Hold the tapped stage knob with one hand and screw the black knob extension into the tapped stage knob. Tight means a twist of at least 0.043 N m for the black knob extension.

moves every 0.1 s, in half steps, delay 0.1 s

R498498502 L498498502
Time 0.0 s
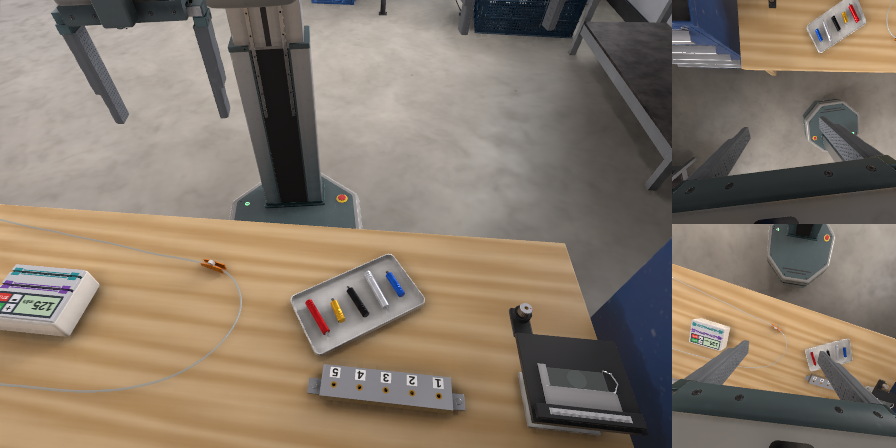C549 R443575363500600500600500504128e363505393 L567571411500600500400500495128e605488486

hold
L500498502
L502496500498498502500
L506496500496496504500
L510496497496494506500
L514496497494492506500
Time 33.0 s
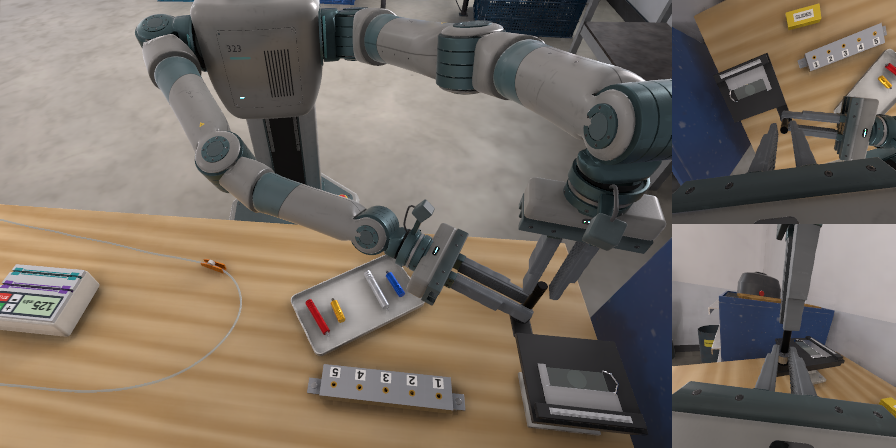C549 R570634319585510448448500415018e441626401 L569622320502600495402503522023e551577404

L497500508496360506500
L499496508496358506500
L497496508497358508500
L494498506497360508500
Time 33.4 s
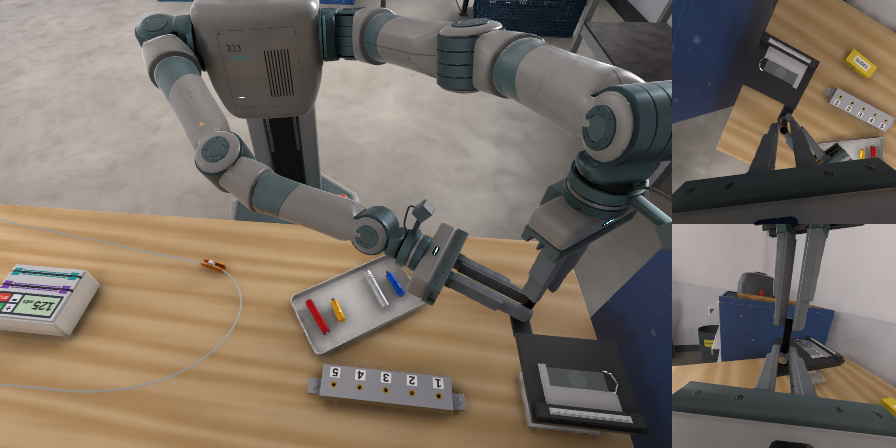C549 R570634319585510448448500414018e441626401 L569622320502600495417499444023e552576405

L494500506498360506500
L496500506498360506500
L496498506498360506500
L496498506496360506500e490500495
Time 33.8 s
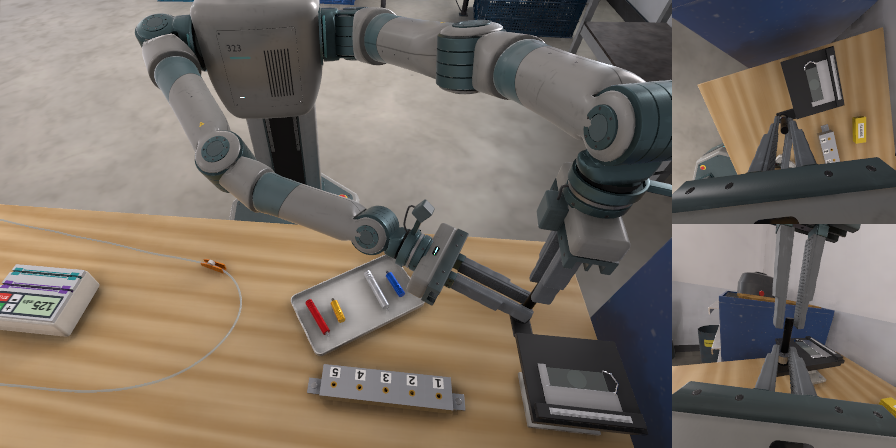C549 R570634319585510448448500414018e441626401 L568622320502600495484496401023e551577404

L496498506496360506500
L496498506496360506500
L496498506496364506500
L496498506496380506500
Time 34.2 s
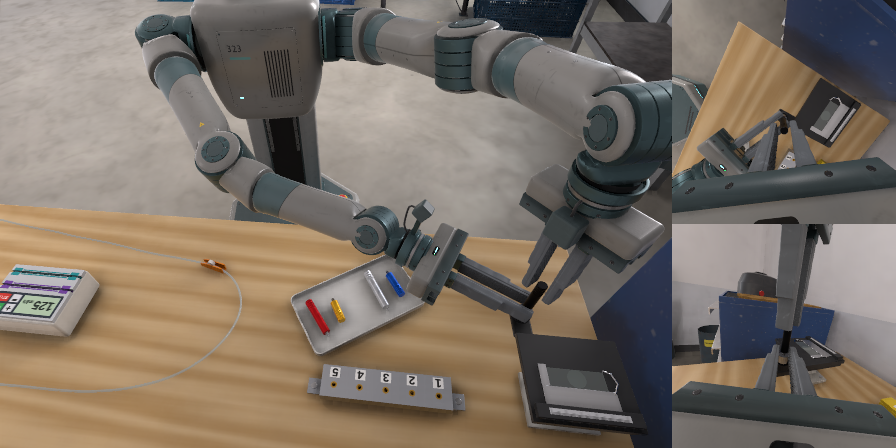C549 R570634319585510448448500414018e441626401 L568622320502600495561495421023e551576404

L496498506498406504500
L496498506498446502487
L494498506500490500500
L496498506500536498500
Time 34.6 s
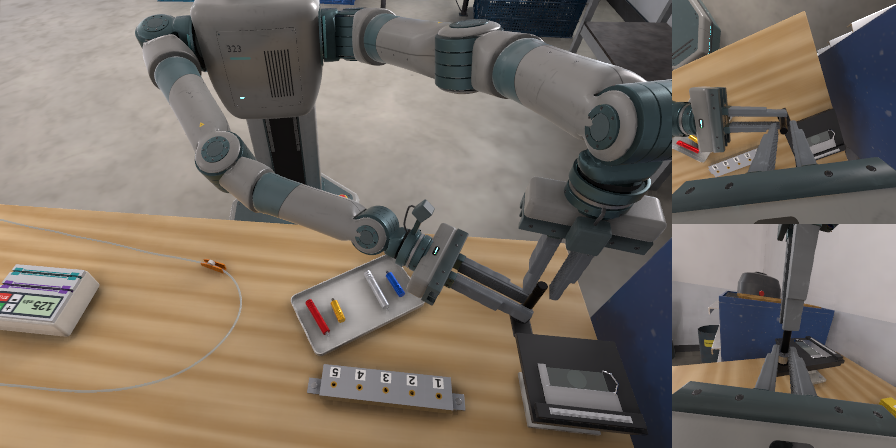C549 R570634319585510448448500414018e441626401 L568622320501600495595497468014e551576404

L496498506502576496500
L496498506502608494497
L496498506501626492497
L496498506501634492505
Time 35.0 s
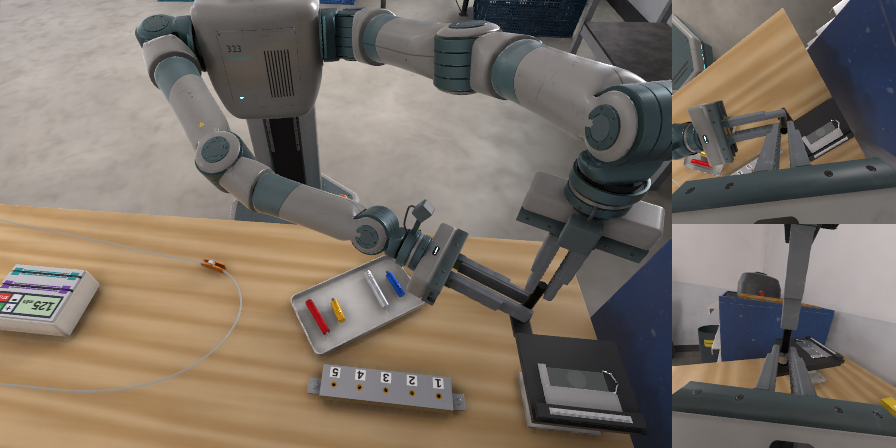C549 R570634319585510448448500414018e441626401 L568622320501600495579496439013e550577404

L496498506502638494500e494500500
L496498506502640494500
L496498506501640492500
L496498506501640492500
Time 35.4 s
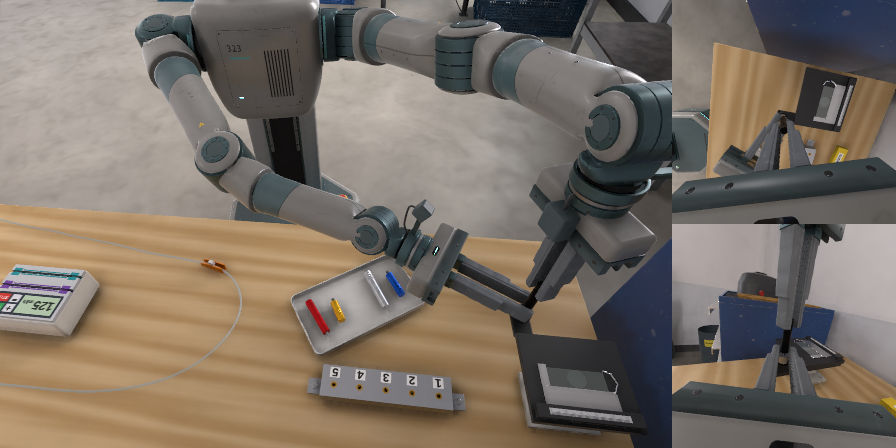C549 R570634319585510448448500414018e441626401 L568622320501600495512495401013e551576404

L496498506501638492500
L496498506502638494500
L496498506502638494500
L496498506502640494500
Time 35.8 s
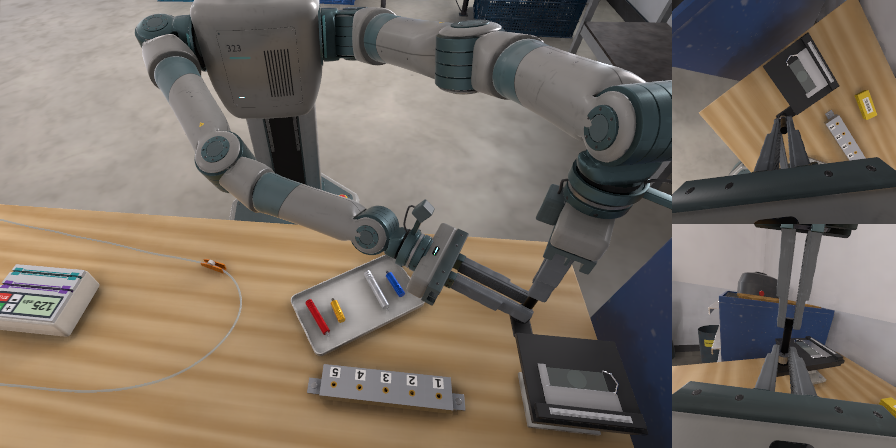C549 R570634319585510448448500414018e441626401 L568622320501600495437497423013e551577404

L496498506501640492500
L496498506501640492500e494502498
L496500506501640492500
L496500506501640492500
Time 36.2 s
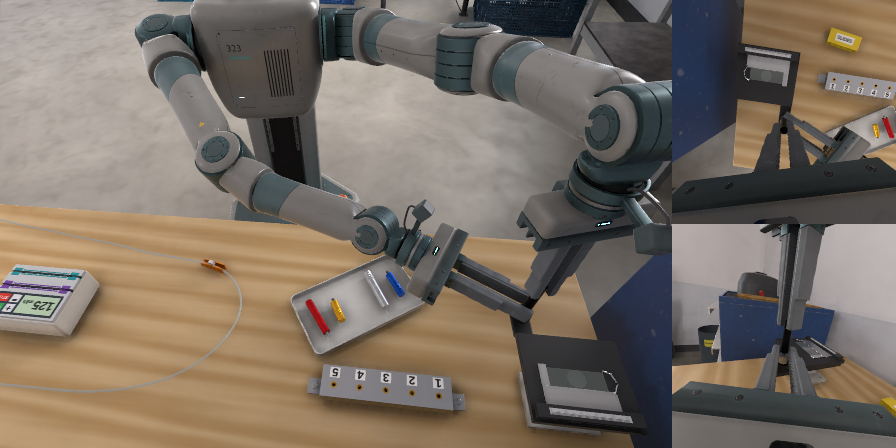C549 R570634319585510448448500414018e441626401 L568622320501600495400501493013e551577404

L496498506501640492500
L496498506501638492500
L496498506501638490500
L496498506501638490500
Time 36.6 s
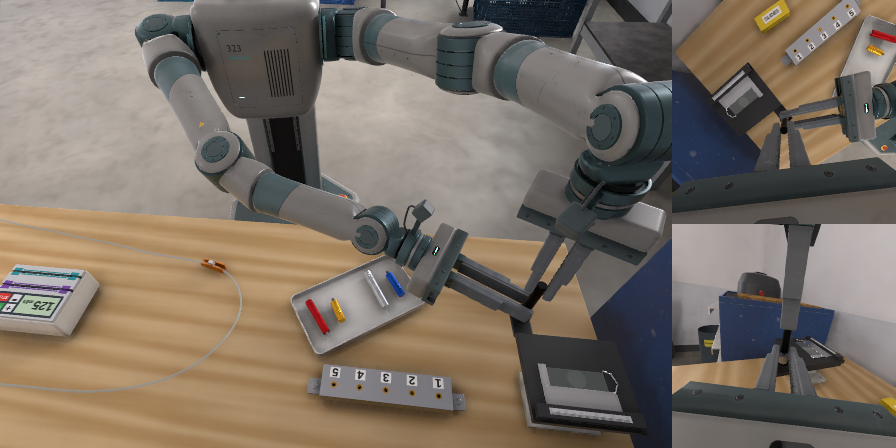C549 R570634319585510448448500414018e441626401 L568622320500600495426504567013e551577404

L496498506501640490500
L496498506501640492500e488500495
L496498506501640492500
L496498506502640494500
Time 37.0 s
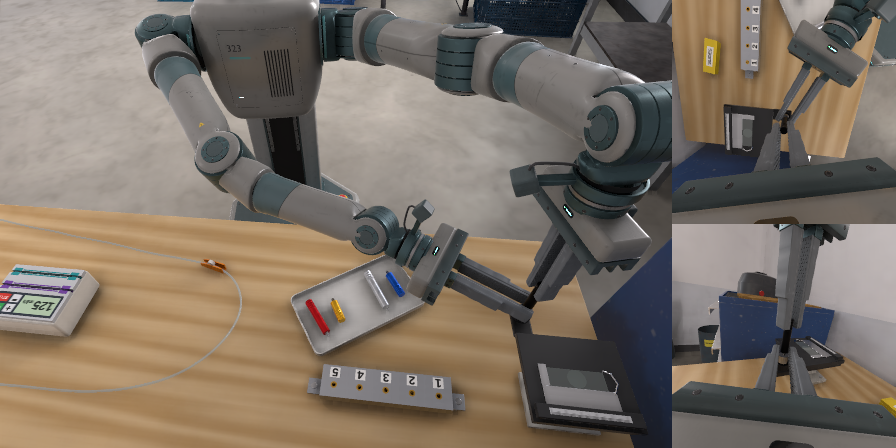C549 R570634319585510448448500414018e441626401 L568622320501600495498505600013e551577404

L496498506502638494500
L496498506502624494500
L496498506500598494500
L496498506500566496500
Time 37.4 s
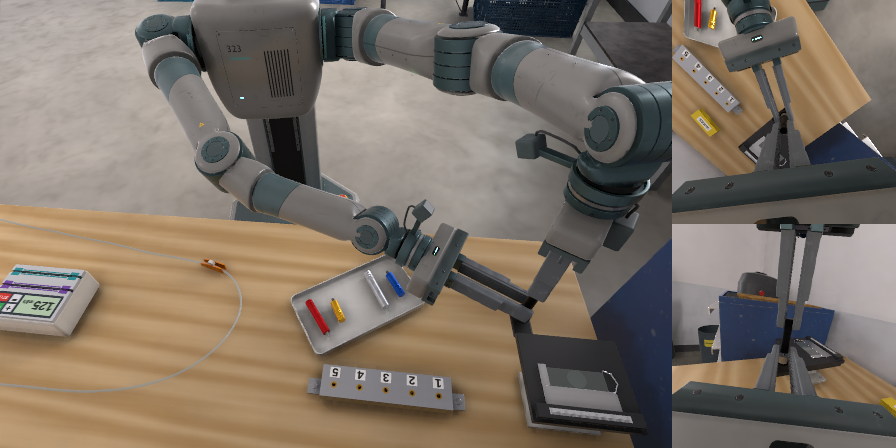C549 R570634319585510448448500414018e441626401 L568622320501600496570502572013e550577404

L496498506500536498500
hold
hold
hold
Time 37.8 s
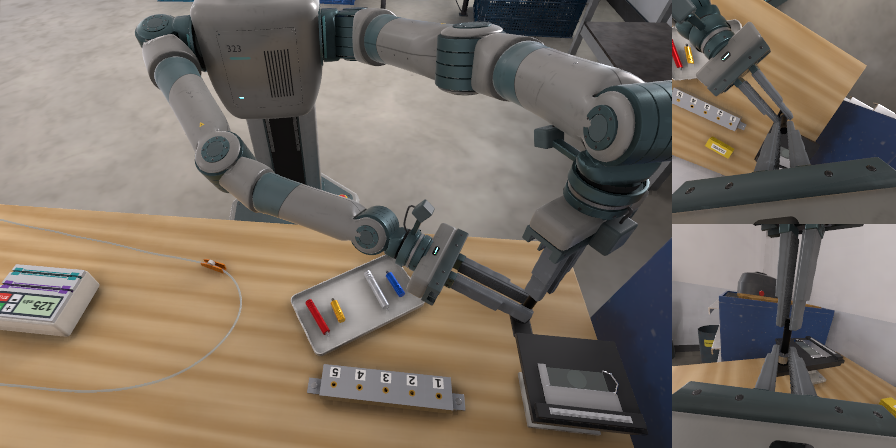C549 R570634319585510448448500414018e441626401 L568622320501600495588501548012e551577404

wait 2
L496498506500486500510
L496498506500466502500
L496498506498434502500
L497498508498404504500
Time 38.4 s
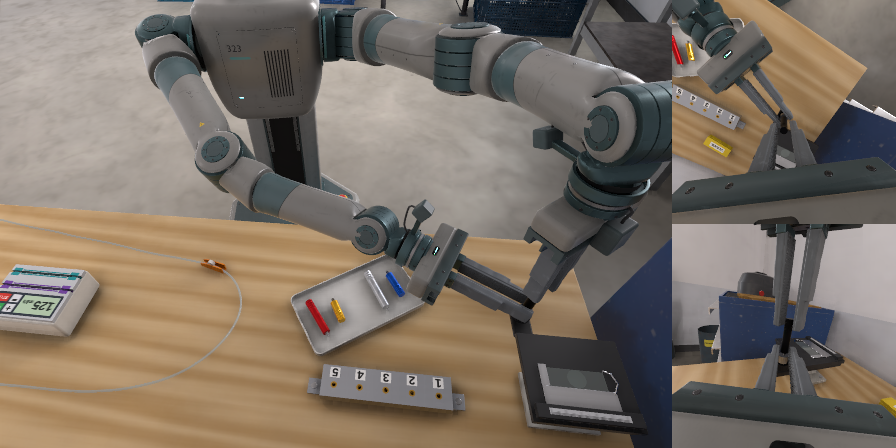C549 R570634319585510448448500414018e441626401 L568622320501600495584501554022e550577404

L497500508496382504500
L497498508496368506500e496500496
L494498506496362506500e492498495
L494496506498360506500
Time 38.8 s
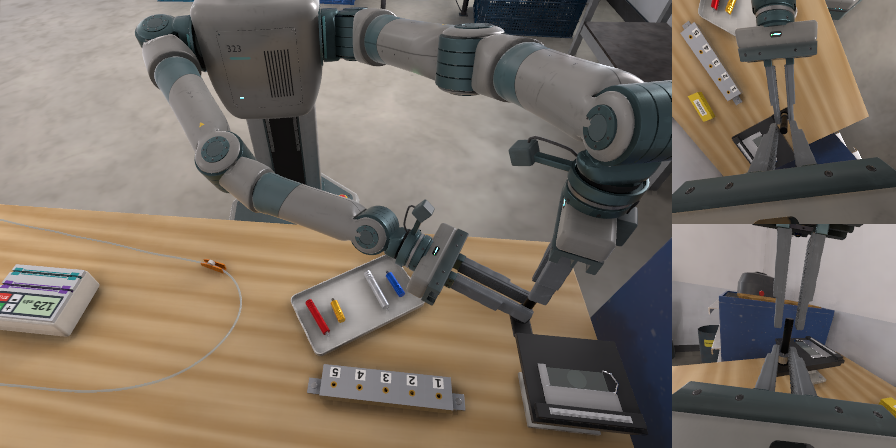C549 R570634319585510448448500414018e441626401 L569622320502600495537504593022e552577404

L494496506496360506500
L496500506497360508500
L498500506496360506500
L496500506499360508500
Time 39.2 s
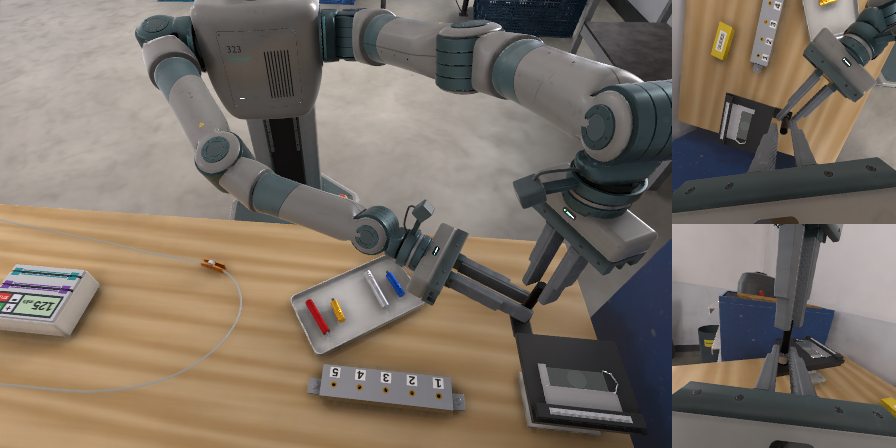C549 R570634319585510448448500414018e441626401 L568622320502600495458505591022e552577405

L494498506498360506500e483500491
L494498506498360506500
L499498508498360506500
L497498508496360506500
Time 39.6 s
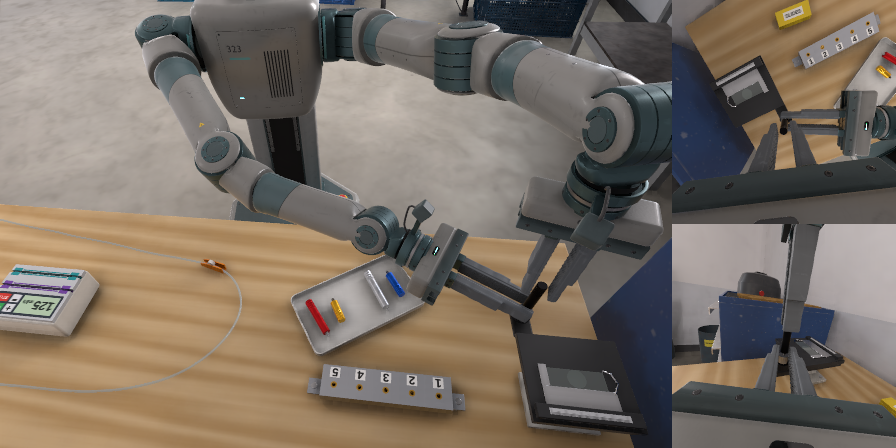C549 R570634319585510449448500414018e441626401 L568622320502600495405503532022e551577404

L494500506496360506500
L497498508496358506500
L496498506497358508500
L494498506497360508500
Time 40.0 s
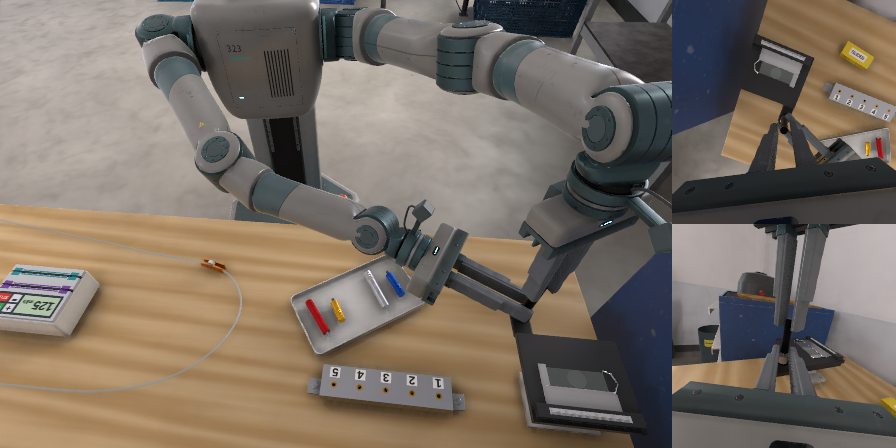C549 R570634319585510448448500414018e441626401 L569622320502600495412499453022e552577404

L494498506499360508500e482500495
L496498506498360506500
L496496506498360506500
L496498506496360506500
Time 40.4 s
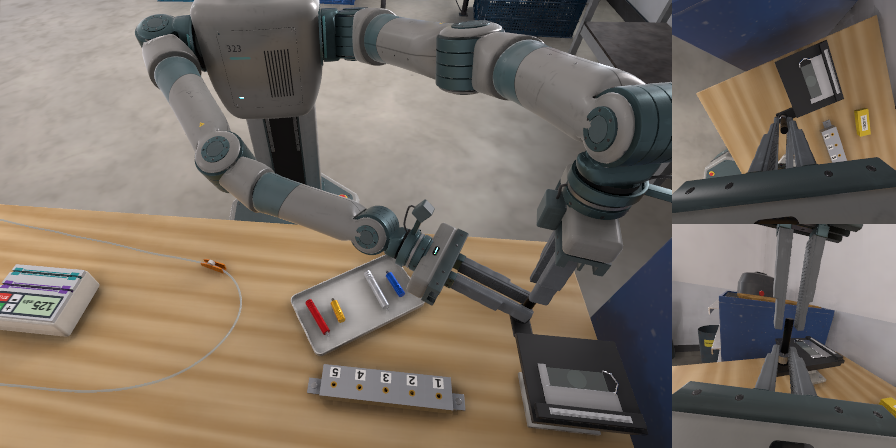C549 R570634319585510448448500414018e441626401 L568622320501600495475496403022e551577404

L496500506496360506500
L499498508496360506500
L496498506496362506500
L496498506498368506500
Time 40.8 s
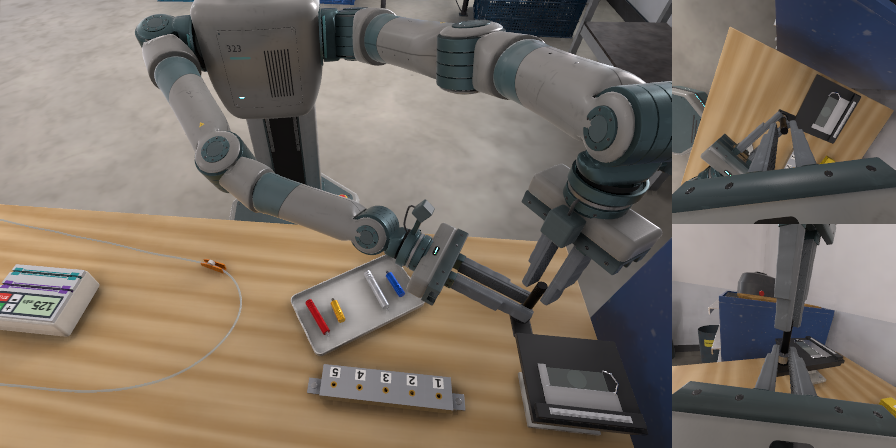C549 R570634319585510448448500414018e441626401 L568622320501600495553495415022e552577404

L496498506498392504500
L494498506498424504488
L494498506498470500500
L496498506500512500500e490498499
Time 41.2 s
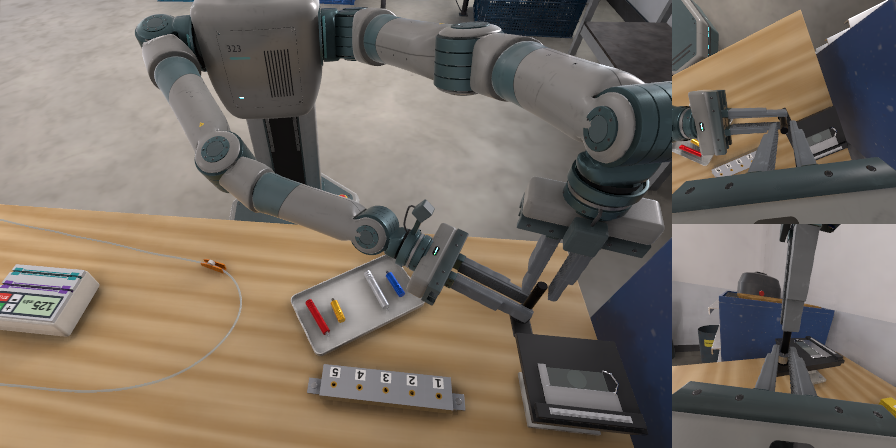C549 R570634319585510448448500414018e441626401 L568622320502600495594497466020e551577404

L496498506502558498496
L496498506502594496500
L496498506502620494500
L496498506501632492500
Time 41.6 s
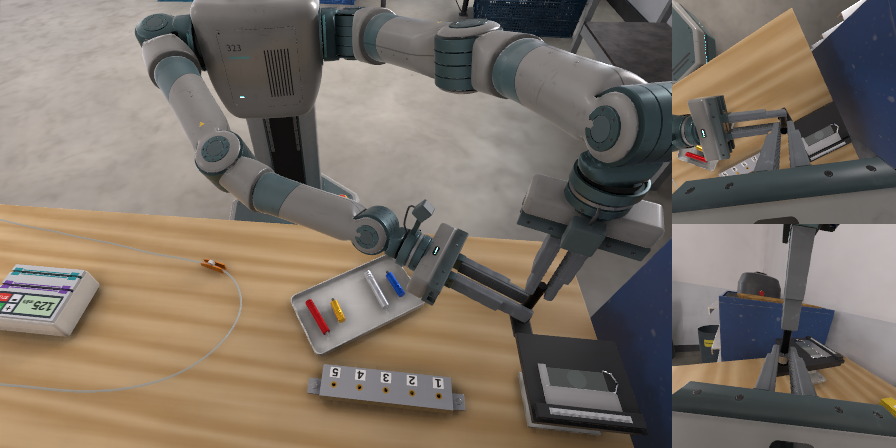C549 R570634319585510448448500414018e441626401 L568622320501600495579497439013e551576404

L496498506501636492500
L496498506501638492500
L496498506501640492500
L496498506499640492500e502502498
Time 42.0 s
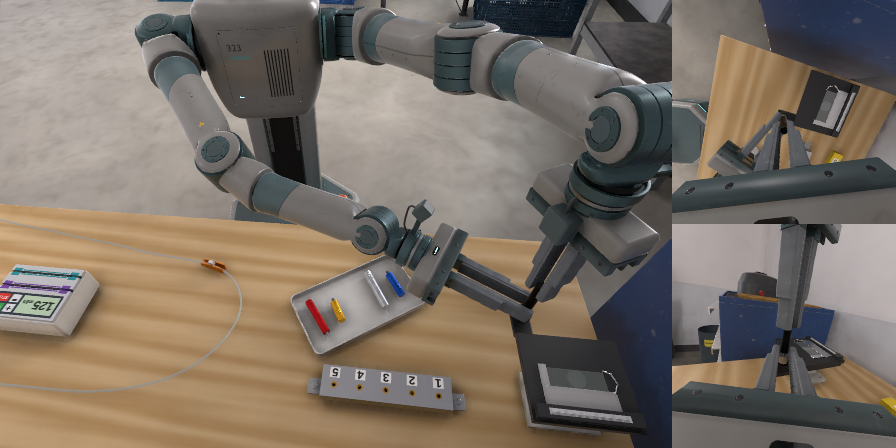C549 R570634319585510448448500414018e441626401 L568622320501600496523496403013e550577404

L496498506500640494500
L496498506502638494500
L496498506502638494500
L496498506501638492500
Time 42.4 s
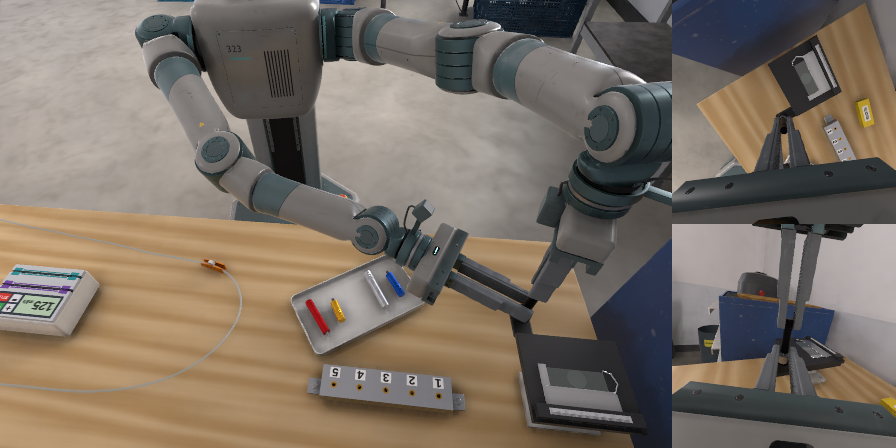C549 R570634319585510448448500414018e441626401 L568622320501600495445497417013e551577404

L496498506501640492500
L496498506501640492500
L496498506501640492500
L496498506501640492500
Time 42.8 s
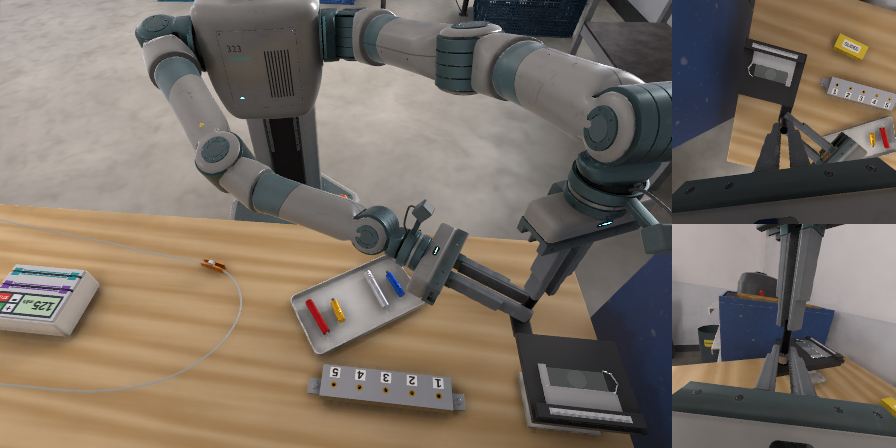C549 R570634319585510448448500414018e441626401 L568622320501600495402500482013e551577404

L496498506501640492500e490498495
L496498506501640492500
L496498506501638492500
L496498506501638490500
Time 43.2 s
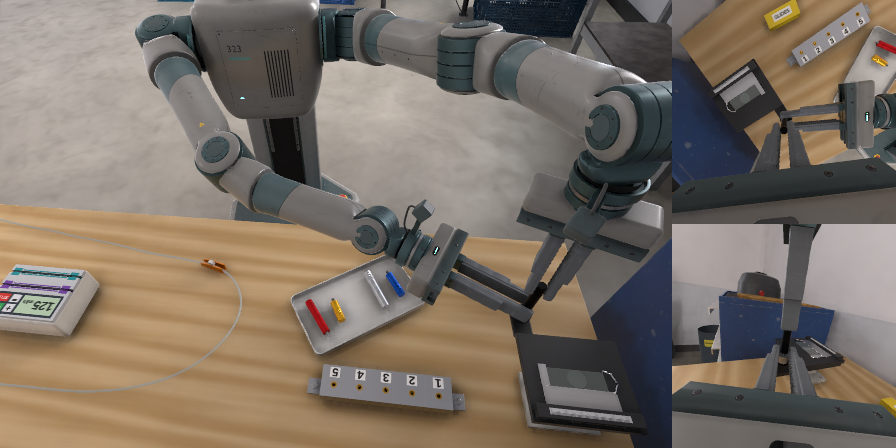C549 R570634319585510448448500414018e441626401 L568622320500600495420503559013e552577405

L496498506501638490500
L496498506501640490500
L496498506501640492500
L496498506501640492500
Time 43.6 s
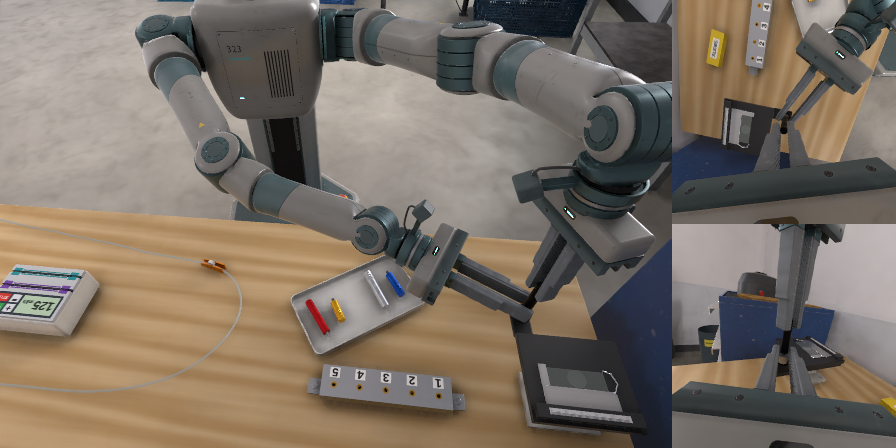C549 R570634319585510448448500414018e441626400 L568622320501600495487505599013e551577404

L496498506502638494500
L496498506502634494500
L496498506502612494500
L496498506502584496500e492498499
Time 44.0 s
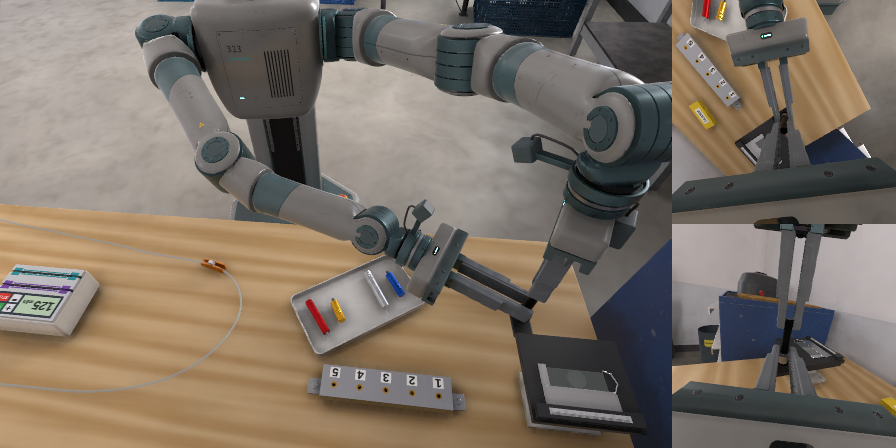C549 R570634319585510448448500414018e441626401 L568622320501600495563503578013e551578404

L496498506500550498500
hold
hold
hold
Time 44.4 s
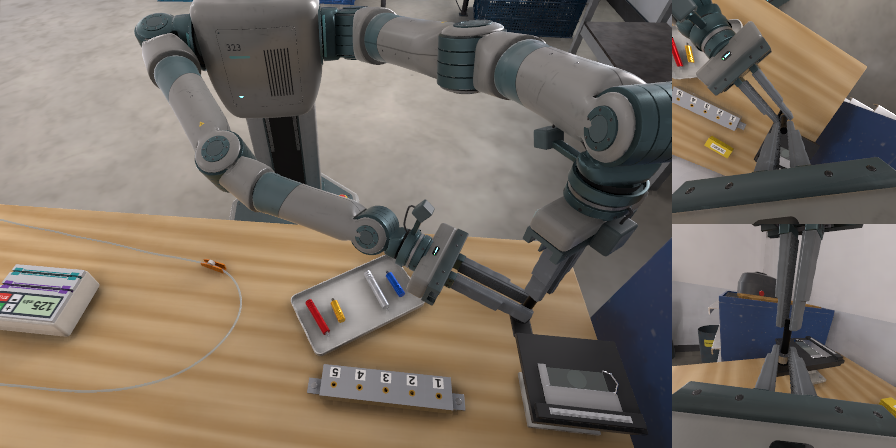C549 R570634319585510448448500414018e441625401 L568622320501600495587501549013e552577405

hold
L496498506500486500510
L496498506500468500500
L496498506498434502500
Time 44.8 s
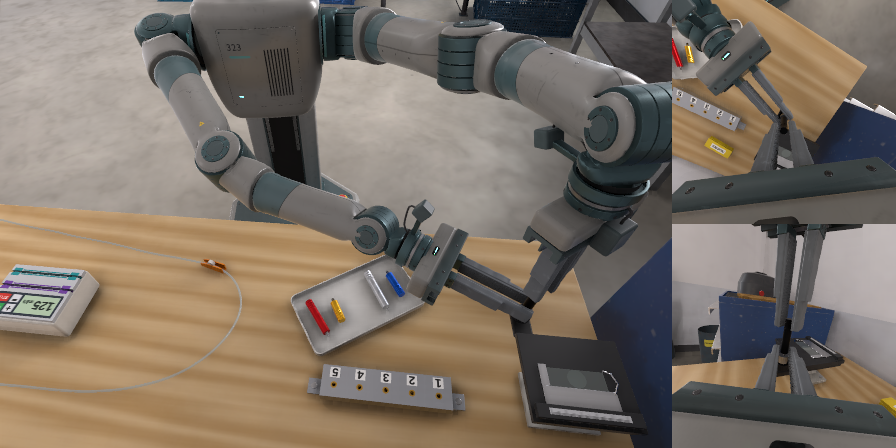C549 R570634319585510448448500414018e441625401 L569622320501600495586501552023e552577404

L494498506498404504500
L496498506496380506500e489506493
L494498506496368506500
L496498506496362506500
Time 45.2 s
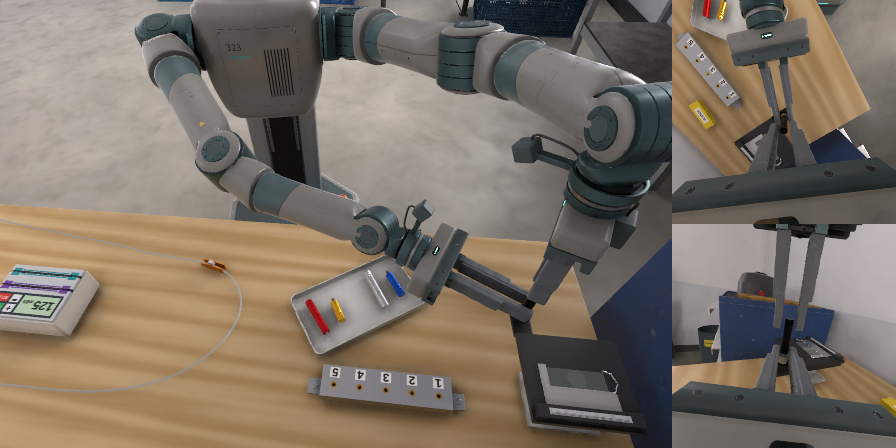C549 R570634319585510448448500414018e441626401 L568622320501600495537504593023e552577404

L496498506498360506500
L496498506498360506500
L494498506498360506500
L496498506498360506500
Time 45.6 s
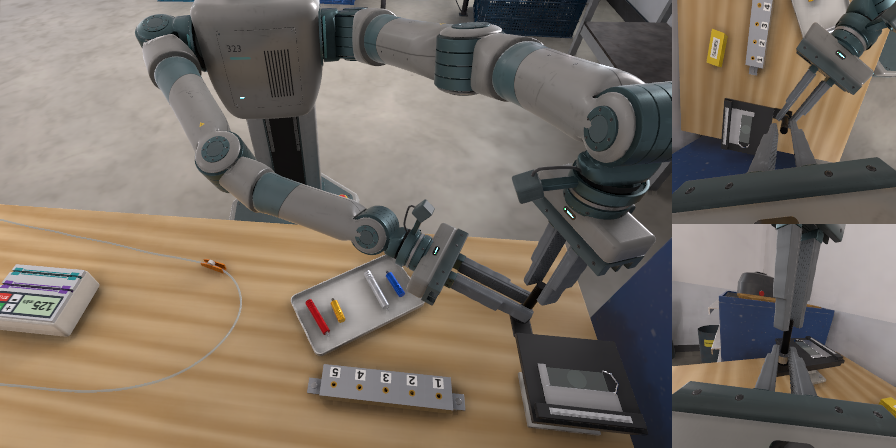C549 R570634319585510448448500414018e441626401 L568622320501600495467505594023e551577404

L497498508496360506500e494500494
L497500508496360506500e496498494
L497498508496360506500e500498496
L496498506497360508500e492502495
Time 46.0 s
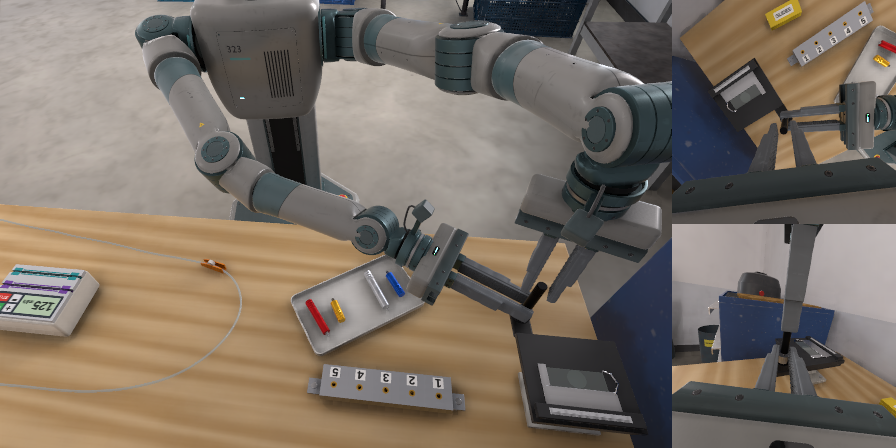C549 R570634319585510448448500414018e441626401 L568622320502600495409504541023e551577404

L494498506497360508500
L494500506498360506500
L497498508498360506500
L496498506498360506500
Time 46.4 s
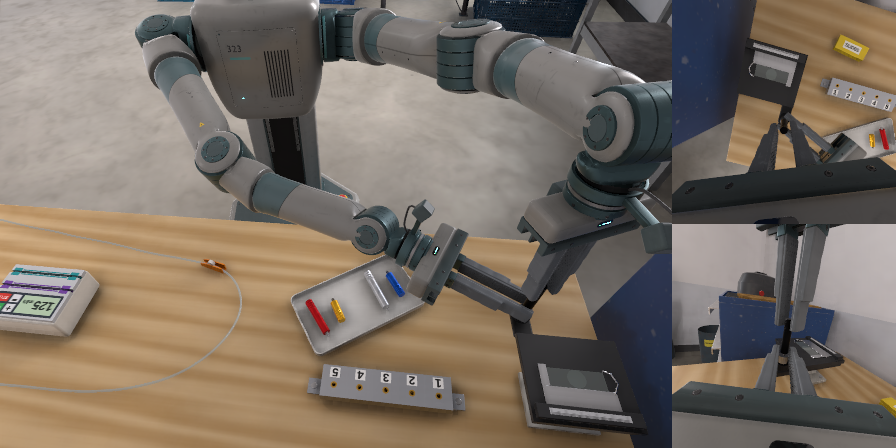C549 R570634319585510448448500414018e441626401 L568622320502600495408500462023e552577405

L496498506496360506500
L496498506496358506500
L497498508496358506500
L496498506497360508500e492500497
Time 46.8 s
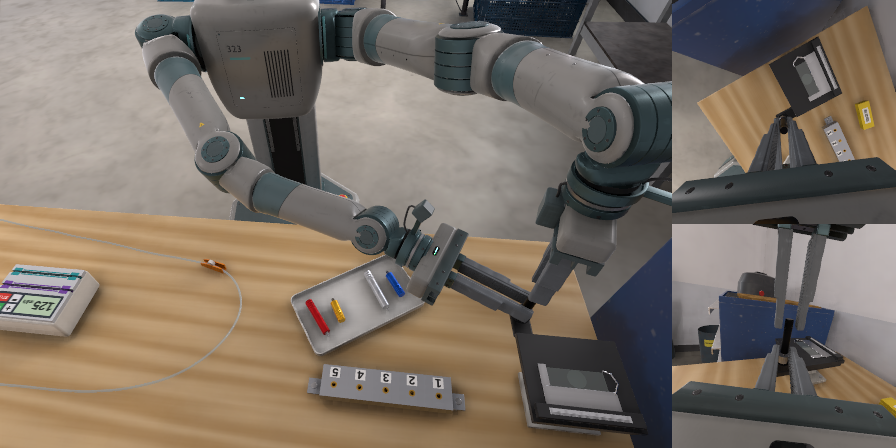C549 R570634319585510448448500414018e441626401 L569622320502600495465496406023e551577404

L496498506497360508500
L496498506496360506500
L494498506496360506500
L496500506498362506500
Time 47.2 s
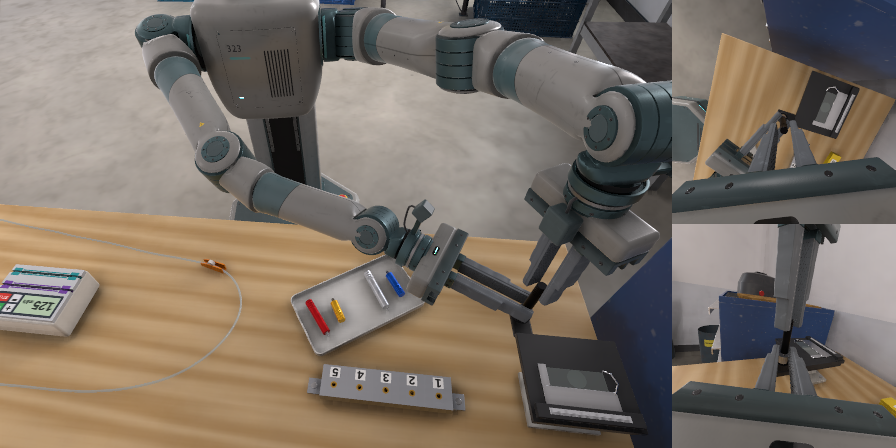C549 R570634319585510448448500414018e441626401 L568622320502600495544495410023e551576404

L496498506498370506500
L494498506498394506500
L496498506498424502488
L499498508498468500500
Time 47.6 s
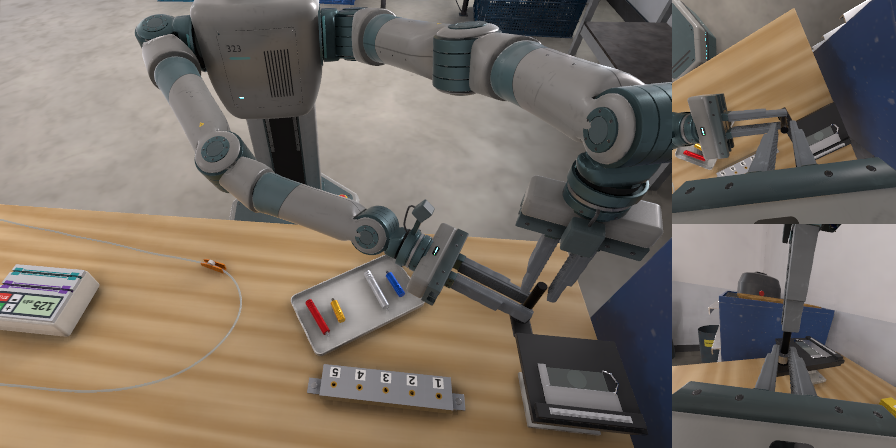C549 R570634319585510448448500414018e441626401 L568622320501600496594497465023e551577404

L496498506500510498500
L496498506500558498496
L496498506502594496500
L496498506502620494500e490500497
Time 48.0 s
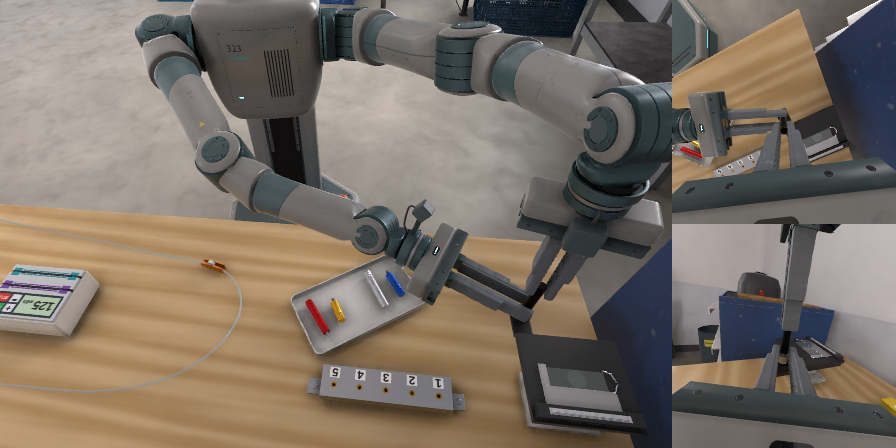C549 R570634319585510448448500414018e441626401 L568622320501600495588497453013e551577404

L496498506501632492500
L496498506501636492500
L496498506501638492500
L496498506501638492500
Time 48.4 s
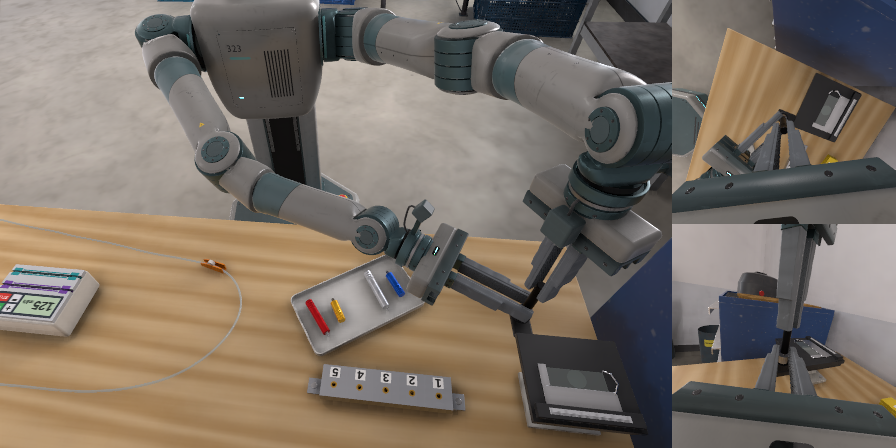C549 R570634319585510448448500414018e441626401 L568622320501600496532496405013e551577404

L496498506501640492500
L496498506502640494500
L496498506502640494500
L496498506502638494500
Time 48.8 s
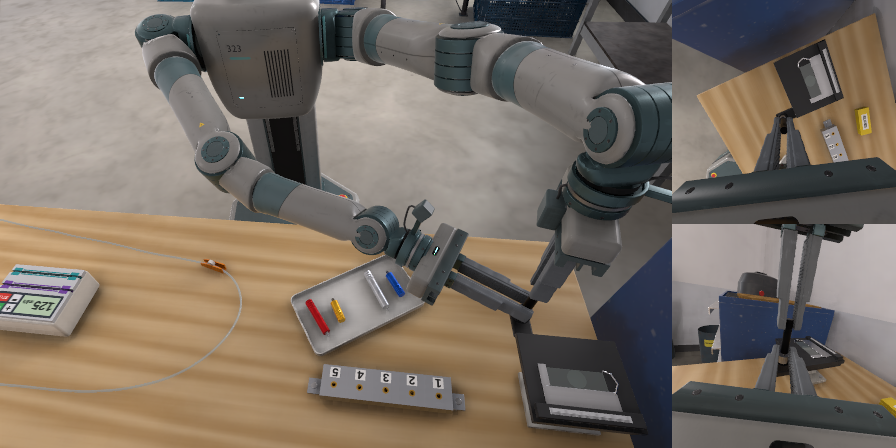C549 R570634319585510448448500414018e441626401 L568622320501600496454497412013e551577404

L496498506501638492500e496500498
L496498506501640492500
L496498506501640492500
L496498506502640494500
